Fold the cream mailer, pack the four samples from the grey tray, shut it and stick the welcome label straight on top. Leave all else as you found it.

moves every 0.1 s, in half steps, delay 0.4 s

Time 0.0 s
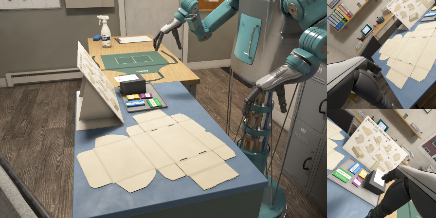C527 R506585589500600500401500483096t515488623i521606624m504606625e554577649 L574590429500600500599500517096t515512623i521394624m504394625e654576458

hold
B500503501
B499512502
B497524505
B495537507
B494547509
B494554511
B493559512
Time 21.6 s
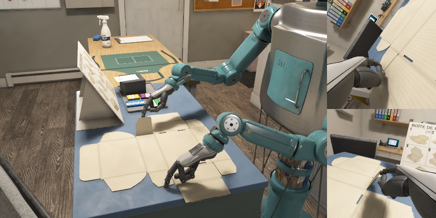C527 R496632496501584446402489482000t533578594i538612619m505540564e578611567 L519643410495598481596510526000t533422594i528390621m505459564e615611412

R514522453506498501500 Li503504502
R512530460507498502500i498500500e497498480
R506534469514500504500e487492490 Li502504502
R504532479519500505500i498502500e479488493 Li501504501
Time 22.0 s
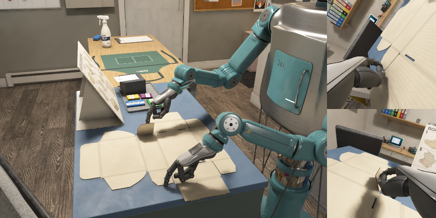C527 R499634485502590457403492479000t533578594i531605623m505540564e576611558 L519642410494598481596510525000t533422594i531391621m505459564e615612412

R503526485522500505500e481488492 Li501503501
R503522490519500505500i500503499e485490491 Li501503501
R502520496i500503499 Li500503501
R502522499506500498500i501503499
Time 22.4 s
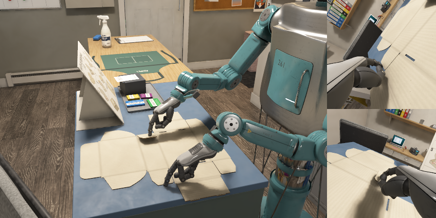C527 R501640478500594465403491478000t533578594i528605623m505540564e574610553 L519642411494598481596511525000t533422594i531391622m505459564e615612412

hold
Li500504501
R500516500
Ri499497501
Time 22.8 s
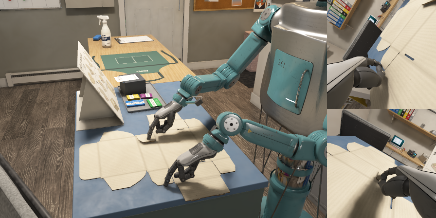C527 R501642477495596473403489477000t533578594i529611621m505540564e572609552 L519642411494598481596510525000t533422594i530390621m505459564e615611412

Ri499496501
Ri499496502
L499506506
Ri499495502 L497506515
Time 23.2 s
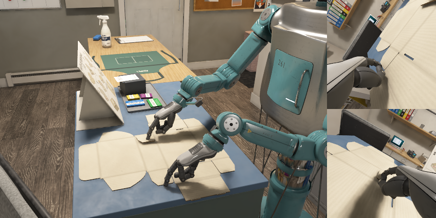C527 R501643477495596473403488478000t533578594i529613620m505540564e572609552 L519643411494598481596510525000t533422594i529390621m505459564e615611412

Ri499494502 L495506519502500496500i500505502
L495506519506502498500i502505502
L497508512516504500500
Ri499493503 L499510508528504503500i506504501
L501512504536504507500i507503501
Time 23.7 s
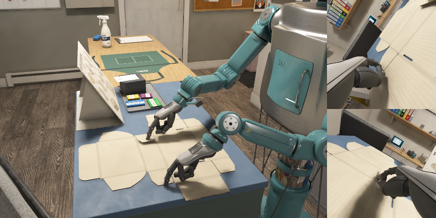C527 R501643477495596473403488478000t533578594i529612620m505540564e572609552 L518643412495598481596510526000t533422594i526390621m505459564e614611414

Ri500492503 L501512504539504507500i508503501
Ri500492503 L499512506541504506500i508503501
Ri500491503 L498510507541506506500i507503501
L499508508539506507500
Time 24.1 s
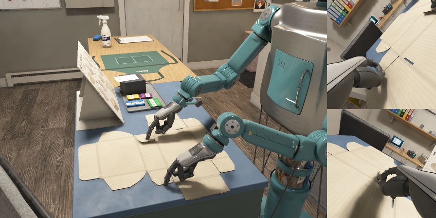C527 R501643477494596473403488478000t533578594i528612620m505540564e572609552 L518643413491599493596510527000t533422594i524391622m505459564e616612413

Ri500491503 L499506508539506507500i508503501
Ri501491503 L497504510539506507500
Ri501491503 L497500510540506509500i509503501
Ri501490503 L497492510536504507500i509504500
